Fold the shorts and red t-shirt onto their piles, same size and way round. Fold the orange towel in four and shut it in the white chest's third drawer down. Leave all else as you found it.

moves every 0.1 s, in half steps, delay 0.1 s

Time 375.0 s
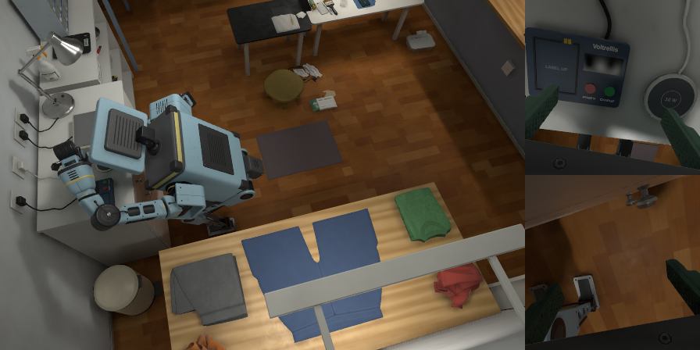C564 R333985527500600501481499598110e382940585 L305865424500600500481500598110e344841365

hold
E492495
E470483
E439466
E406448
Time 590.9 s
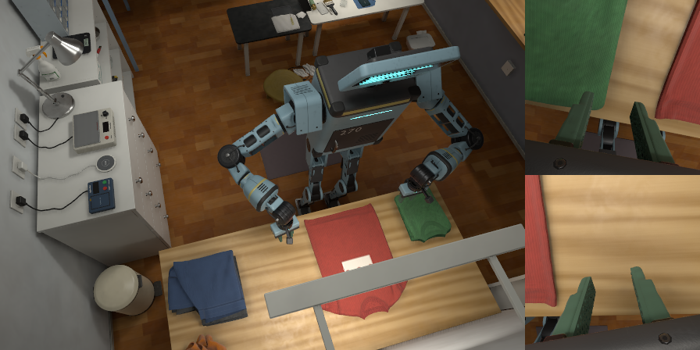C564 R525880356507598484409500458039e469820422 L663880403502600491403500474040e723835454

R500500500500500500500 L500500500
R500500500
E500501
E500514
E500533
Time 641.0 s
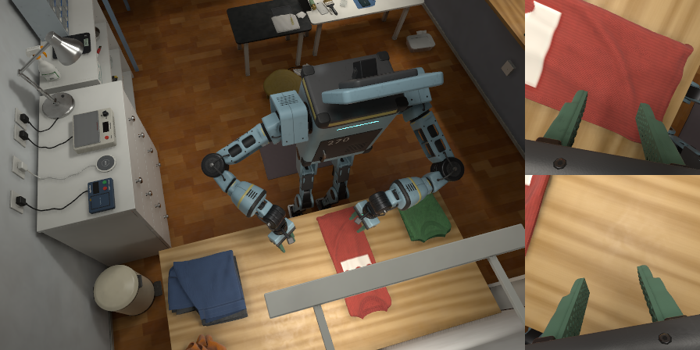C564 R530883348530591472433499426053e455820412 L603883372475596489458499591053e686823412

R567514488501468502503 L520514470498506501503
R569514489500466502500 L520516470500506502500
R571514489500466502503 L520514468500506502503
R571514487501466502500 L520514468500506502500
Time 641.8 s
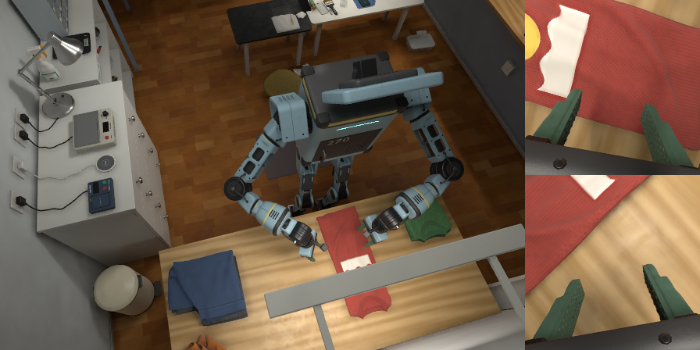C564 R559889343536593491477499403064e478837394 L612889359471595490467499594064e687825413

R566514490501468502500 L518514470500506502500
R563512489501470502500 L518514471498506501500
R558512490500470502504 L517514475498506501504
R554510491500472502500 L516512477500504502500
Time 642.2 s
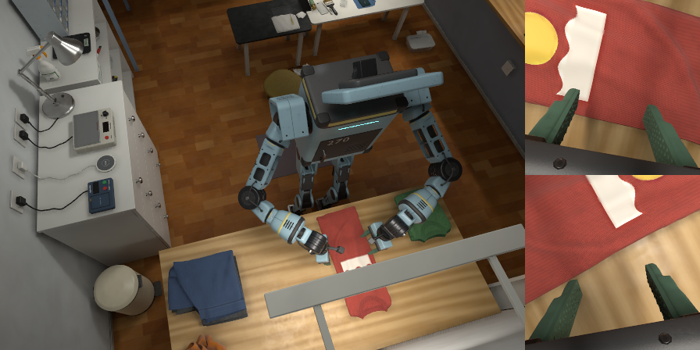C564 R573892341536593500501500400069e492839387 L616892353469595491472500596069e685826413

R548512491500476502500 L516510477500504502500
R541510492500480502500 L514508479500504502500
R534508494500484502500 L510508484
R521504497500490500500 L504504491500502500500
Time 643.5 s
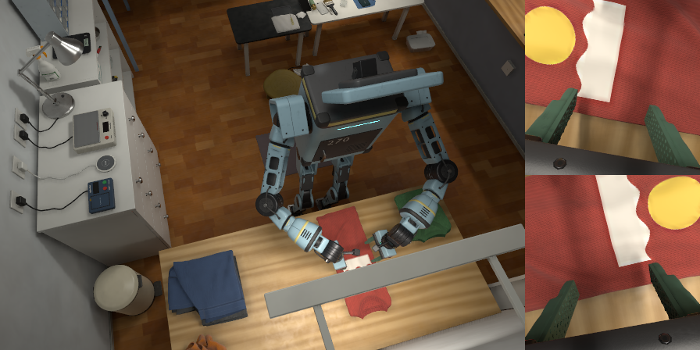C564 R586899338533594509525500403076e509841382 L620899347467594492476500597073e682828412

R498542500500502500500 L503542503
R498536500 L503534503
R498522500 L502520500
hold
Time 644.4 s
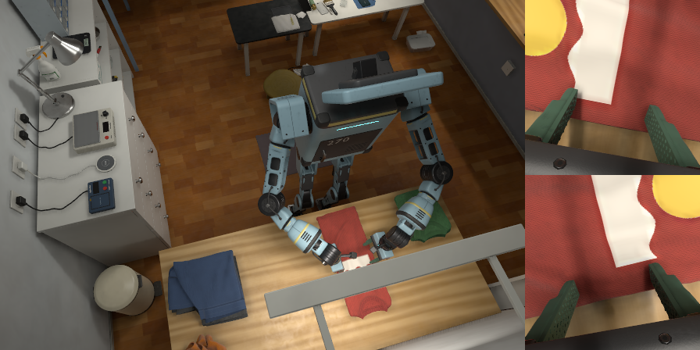C564 R586908338533594508524500403076e511844383 L621908347467594491476501597073e680832413

R502510500 L498510500
R504508501 L498508500
R504508501500500500497 L496508499
R504510501 L496508499
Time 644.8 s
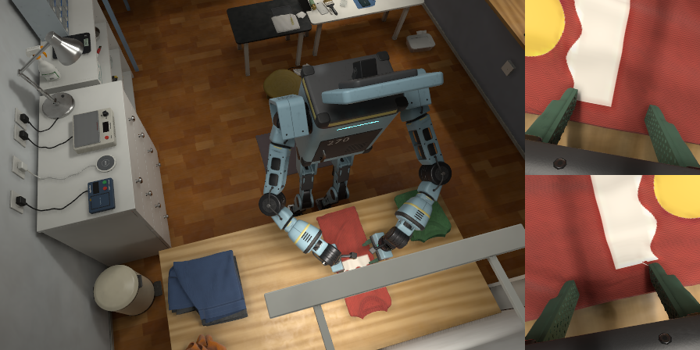C564 R586910338533594508524500403076e512844384 L621910347467594491476500597073e679833413

R502510500 L496510499
R502510500 L496510499
R502510499
R504510499
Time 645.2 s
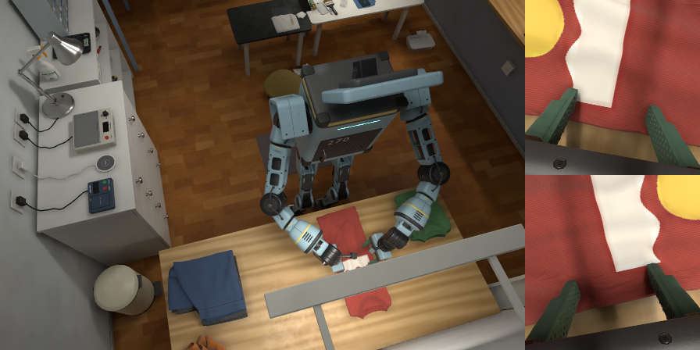C564 R587912338533594508524500403073e513845384 L620911347467594491476500597073e677834413

R504510501500500500503 L498508501500500500503
R502510500500500500490 L498508500500500500490
L500510500
R500508500
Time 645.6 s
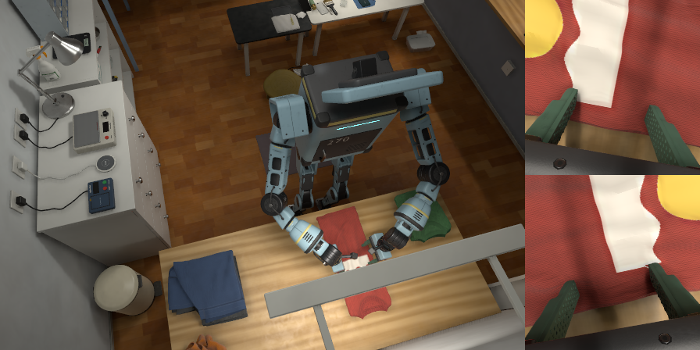C564 R587912338533594508524500403076e513845384 L620911347467594492476500597073e677834413

L500508500
hold
hold
hold
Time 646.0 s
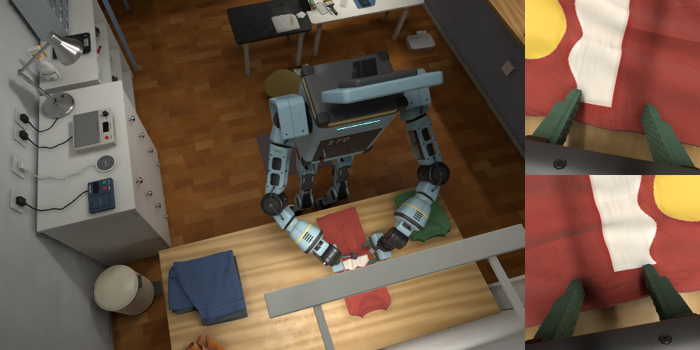C564 R588912338534594508524500403063e513845384 L620911347467594492476500597064e677834413

hold
R500508500500500502490 L500508500500500500490
hold
hold
hold
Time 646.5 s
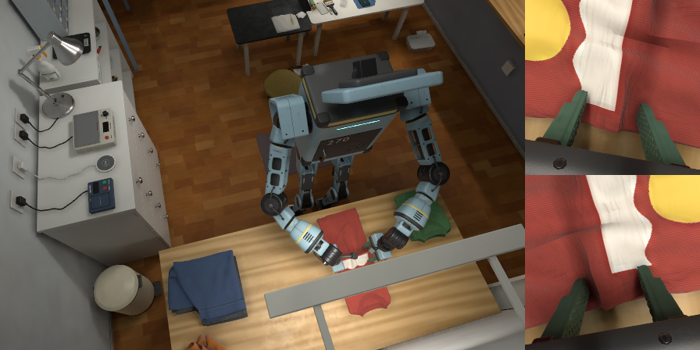C564 R588912338533594508524500403054e513845384 L620911347466594492476500597054e677834413

R500510500500500500490 L502508499499500498490
hold
R498510500500500500497 L502510500500500500497
hold
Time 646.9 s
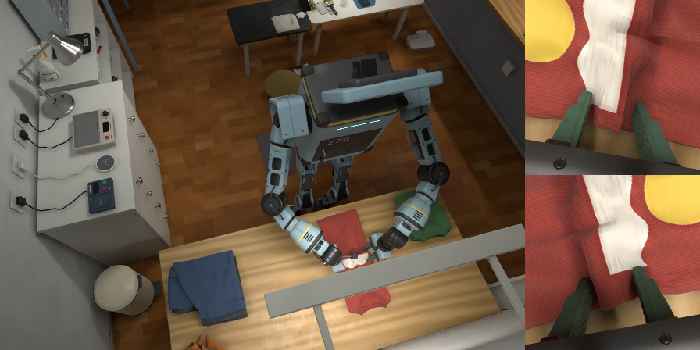C564 R588912338533594508524500403041e513845384 L620911347467594491476501597041e677834413

R498510500500500500490 L500510500500500500490
hold
hold
hold
R500510502500500502490 L502510499500500498490
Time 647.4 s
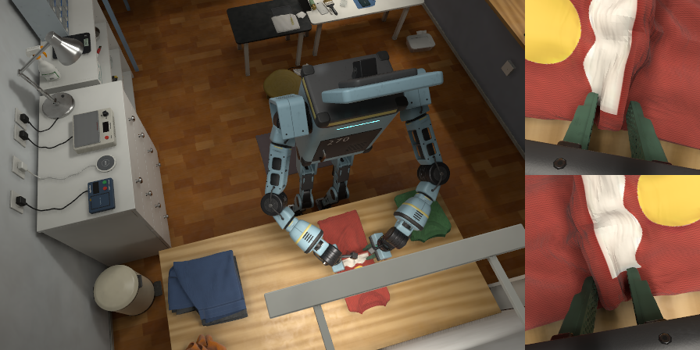C564 R588912338534594508524500403032e513845384 L620911347466594491476500597032e677834413

hold
R498512500502500500497 L502510500500500500497
R498512500502500500500
R498510501500500502490 L502510500500500498490
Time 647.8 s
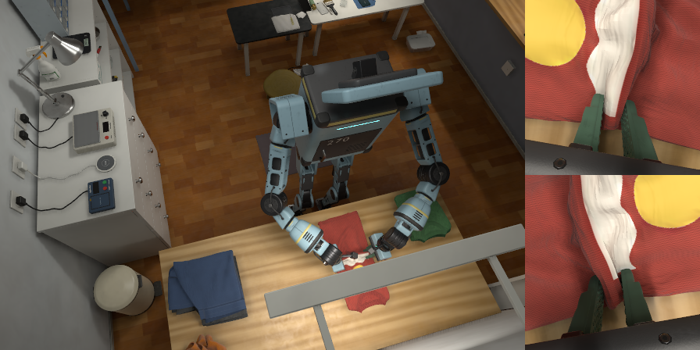C564 R588912338534594508524500403020e513845384 L620911347467594491476500597020e677834413

L502510500500500498500
hold
R498512500
R498512500502500500494 L502510500500500500494
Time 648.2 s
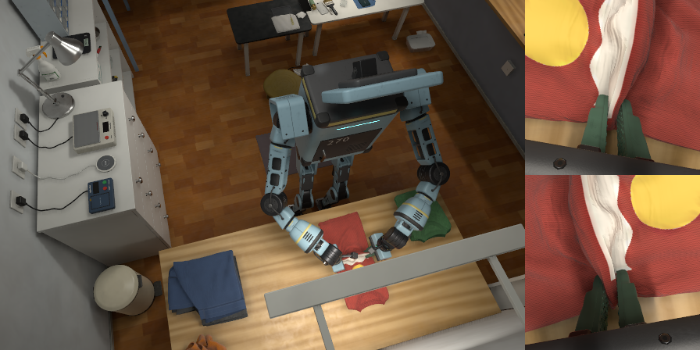C564 R588912338534594508524499403011e513845384 L620911347467594491476501597011e677834413

R498512501502500500494 L500510500500500500494
hold
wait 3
R498500501 L502500500
R497486503 L502488500
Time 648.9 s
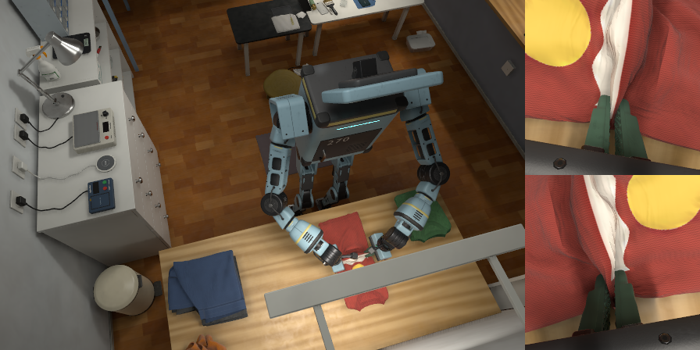C564 R588912338534594508524500403007e513845384 L620911347466594491476501597007e677834413

R500472502 L500474498
R500464500 L499464498
R500460502500498502500 L500462500
R500458502 L500462500
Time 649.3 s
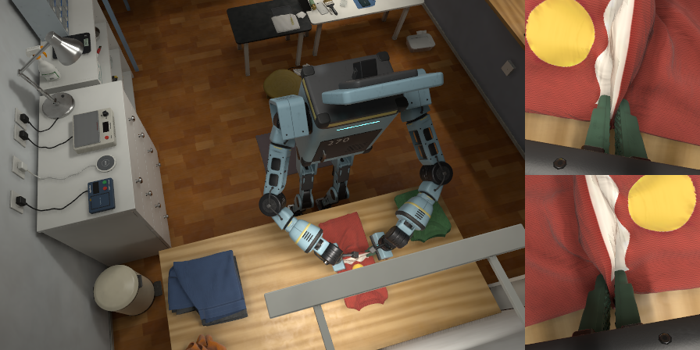C564 R588907338533594508524500403007e511844383 L620906347467594491476501597007e680832413

R500454500 L500458500502500499500
R500454502 L500456502
R500452502 L500452500
R499448504 L500452500
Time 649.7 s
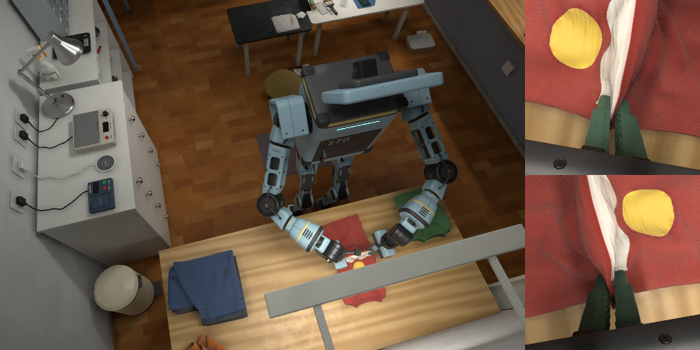C564 R588897339533594508524500403007e509841381 L620896347467594492476500597007e682828412

R499448504 L498450500e514472495
R500446502 L498448501500498500500e514470495
R500444500498498500500 L500446500498498500500e515472498
R500442500494498499500 L500444498494500499500e516474500
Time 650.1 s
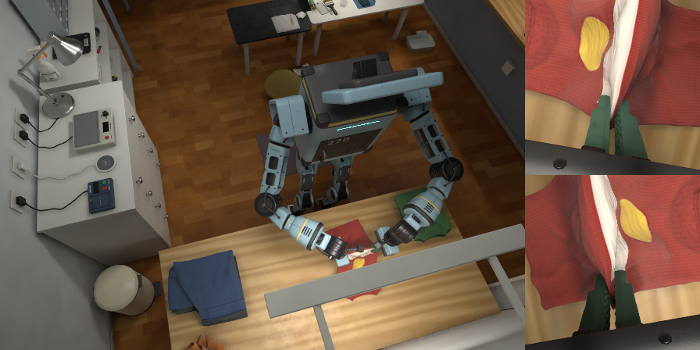C564 R588885339533594508524500403007e507837379 L620885347468594491475500597007e685822411

R500444500492500498500 L500444498492500498500e516474500
R500444500492500498500 L500444500492500498500e515472500
R500444500492500498500 L500444500492500498500
R502442500492500498500 L498444500492500498500
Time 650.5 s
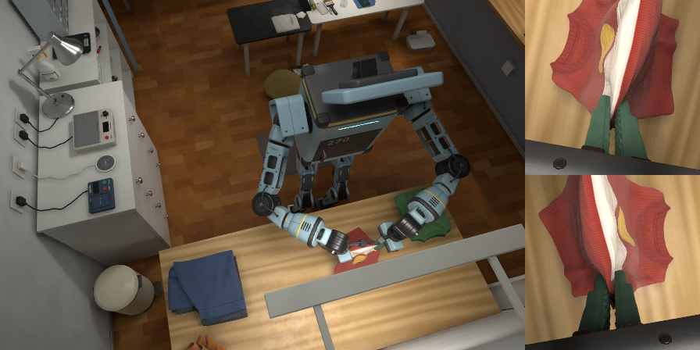C564 R588872339534594503525495403007e505833378 L620873347469594486475506597007e689816411

R500446502492500498500 L498446500492500498500
R500446500492500498500 L500446498492500498500
R500450500494500499500 L500450500494500499500
R500450500494500499500 L500450500494500499500
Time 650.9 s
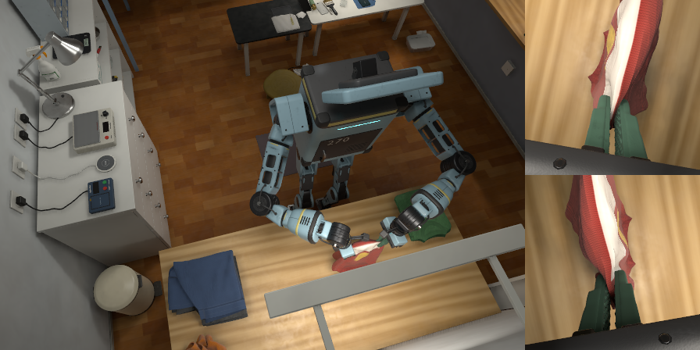C564 R588860339535594498525488404007e503829376 L620860346470594481475512596007e691810411

R500454500492498498500 L500452500494500499500
R500456500492498498500 L500454500492500498500
R502460500494500499500 L498460501494500499500
R500464500496500499500 L500462500494500499500e506476500
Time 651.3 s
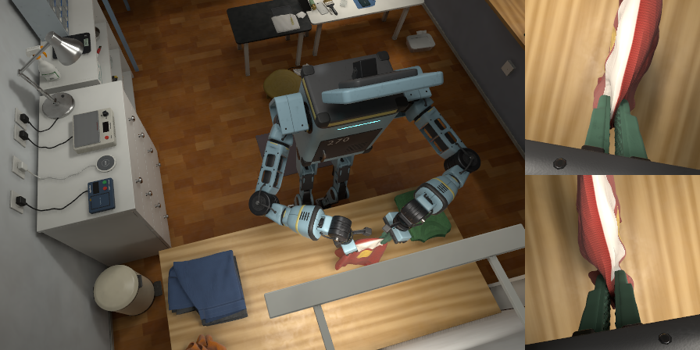C564 R588850339536593493525483405007e503825374 L620850347472593476476517596007e693806411

R500468500496500499500 L500466500e506476500
R500472500496500499500 L500472500496500499500
R500484500 L500484500
R500494500 L500494500
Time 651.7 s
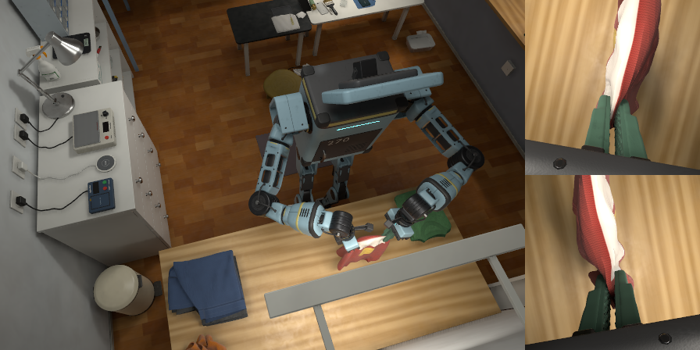C564 R588843339537592490525480405007e503822373 L620842347472592474476520595007e693801410

hold
hold
hold
hold
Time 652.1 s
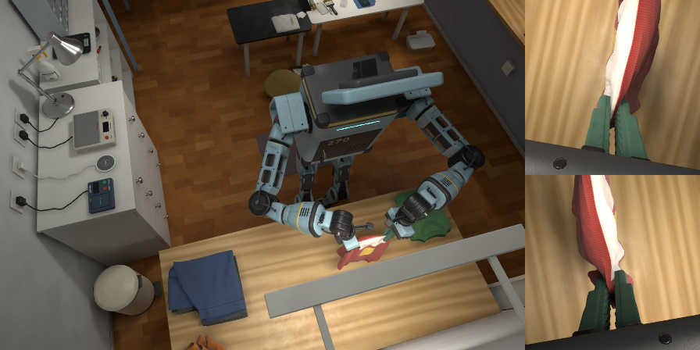C564 R588842339537592490525480405007e503821373 L620842347472592473476520595007e694801410

hold
hold
hold
hold
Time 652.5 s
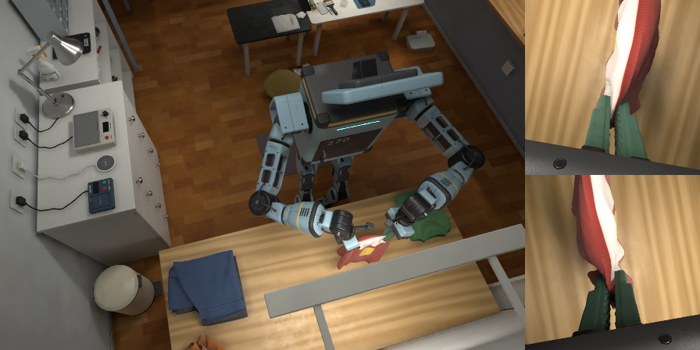C564 R588842339537592490525480405007e503821373 L620842347472592473476520595007e694801410

hold
hold
hold
hold
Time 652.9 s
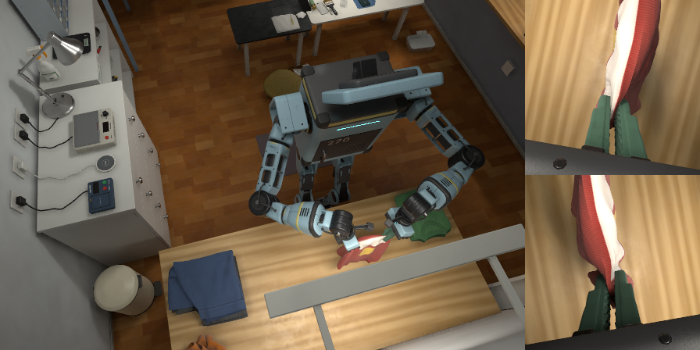C564 R588842339537592490525480405007e503821373 L620842347472592473476520595007e694801410

hold
hold
hold
B499502500
B497509500
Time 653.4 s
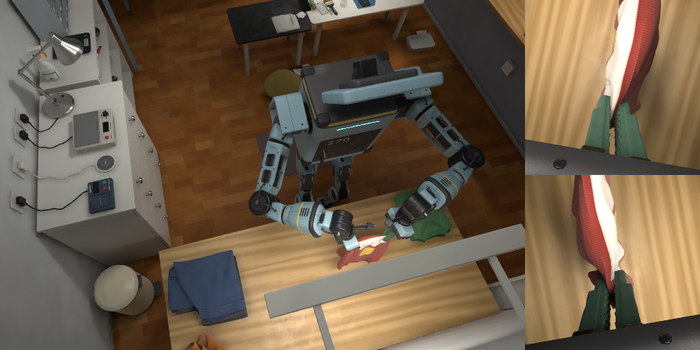C564 R588842339537592490525480405007e503821373 L620842347472592473476520595007e694801410

R501500502498500500500 B494517501
B492524501
B490529501
B490531500
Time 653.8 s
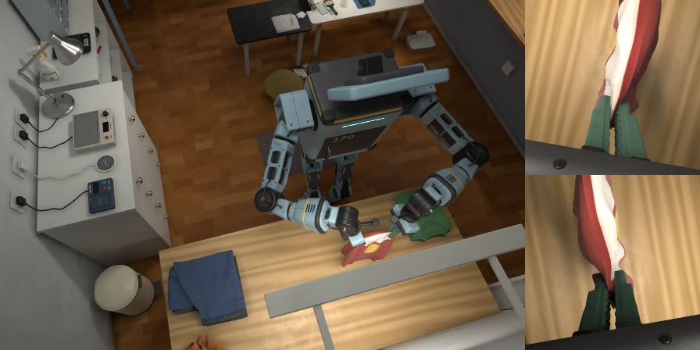C564 R595842344537592490525480405007e509822376 L627842351473592473476520595007e699801414

B490529500
B491525500
B494519500
B497511500
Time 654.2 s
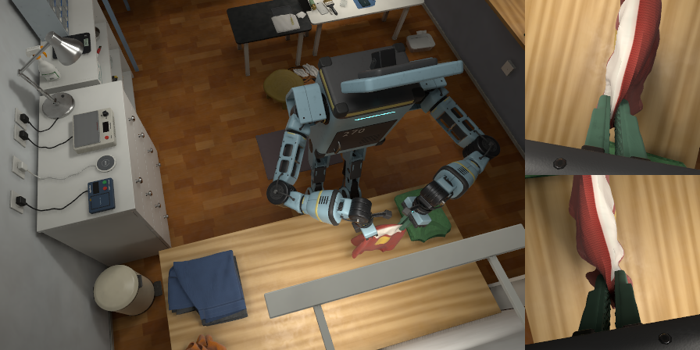C564 R606842351537592490525479405007e520822383 L638842359472592473476520595007e710801422

hold
hold
hold
hold
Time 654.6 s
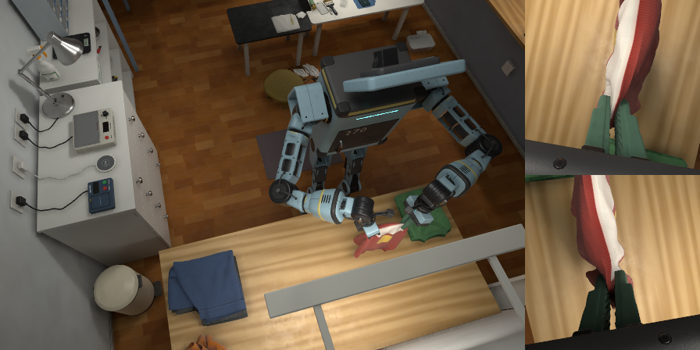C564 R607842351537592490525480405007e522822385 L639842359472592473476520595007e713801423

hold
hold
hold
hold
